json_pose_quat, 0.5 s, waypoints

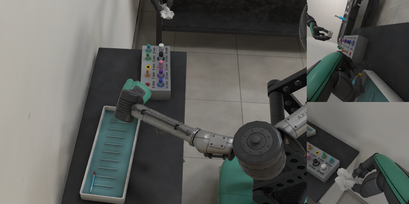R 507 -247 118, -9 36 -93, 96 28 1, 8, tips 11 30 125, 24 53 126, 5 51 128, -10 43 56, -22 42 51. L 550 115 32, 37 -26 -89, 40 91 -10, 0, tips 18 -35 106, 19 -53 108, 7 -44 63, -10 -43 56, -22 -41 51. Base. Camera 385 897 960, 9 -65 -75, -99 -13 0
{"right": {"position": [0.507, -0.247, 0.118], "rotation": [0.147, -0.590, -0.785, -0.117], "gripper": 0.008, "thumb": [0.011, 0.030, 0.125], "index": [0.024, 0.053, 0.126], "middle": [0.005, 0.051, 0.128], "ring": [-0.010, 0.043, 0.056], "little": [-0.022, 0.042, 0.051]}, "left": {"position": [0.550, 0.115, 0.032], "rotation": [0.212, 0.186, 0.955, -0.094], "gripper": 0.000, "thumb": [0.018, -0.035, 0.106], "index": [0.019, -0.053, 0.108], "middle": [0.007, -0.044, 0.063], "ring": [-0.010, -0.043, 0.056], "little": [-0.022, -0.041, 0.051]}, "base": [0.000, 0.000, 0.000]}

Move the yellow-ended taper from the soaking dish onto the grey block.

{"right": {"gripper": 0.000, "thumb": [0.016, 0.050, 0.120], "index": [0.022, 0.045, 0.123], "middle": [0.005, 0.040, 0.122], "ring": [-0.011, 0.043, 0.056], "little": [-0.021, 0.041, 0.051]}, "left": {"position": [0.546, 0.112, 0.058], "rotation": [0.212, 0.223, 0.947, -0.097], "thumb": [0.018, -0.039, 0.103], "index": [0.020, -0.046, 0.104], "middle": [0.007, -0.045, 0.063], "little": [-0.021, -0.041, 0.052]}}
